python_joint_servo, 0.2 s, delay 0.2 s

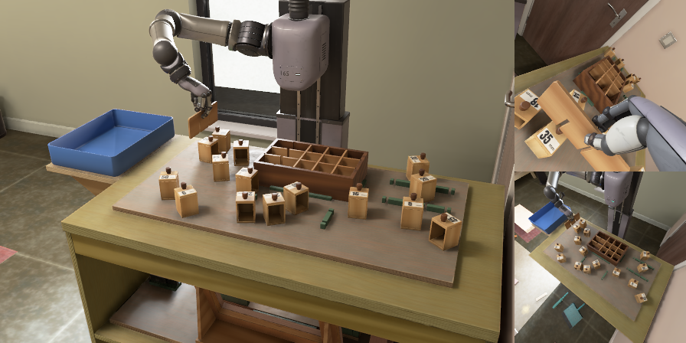R joints 128 70 52 110 -46 -65 -63, 413 -175 175, -1 0 -100, 0 100 0, 1, tips 13 31 105, 20 45 106, 6 44 106, -9 35 49. Torso joints 765. Base. Camera 1660 561 721, -81 -37 -46, -40 92 -3
arm.servo_j([2.233, 1.221, 0.908, 1.923, -0.811, -1.134, -1.108])
arm.gripper.move(0.001)
arm.move_thumb(0.013, 0.031, 0.105)
arm.move_index(0.020, 0.045, 0.106)
arm.move_middle(0.006, 0.044, 0.106)
arm.move_ring(-0.009, 0.035, 0.049)
torso.move(0.765)
base.move(0.000, 0.000, 0.000)

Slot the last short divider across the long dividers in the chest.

arm.servo_j([2.233, 1.224, 0.907, 1.921, -0.811, -1.136, -1.111])
arm.gripper.move(0.000)
arm.move_thumb(0.014, 0.039, 0.102)
arm.move_index(0.019, 0.040, 0.104)
arm.move_middle(0.005, 0.039, 0.103)
base.move(0.000, 0.115, 0.000)
